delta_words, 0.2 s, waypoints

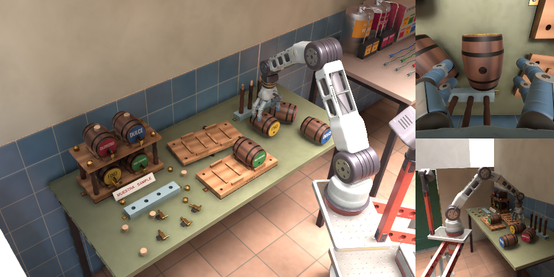R 291 1206 1705, 0 100 0, -76 0 -65, 109, tips 18 -63 147, 18 63 147, -18 62 147, -18 -63 147. Base. Camera 1329, 0 63 78, 100 0 0

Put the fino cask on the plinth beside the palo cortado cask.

R right 4 down 2 away 4 tipaway 0 open 1t500500500i500500500m500500501r500500500 B500500500
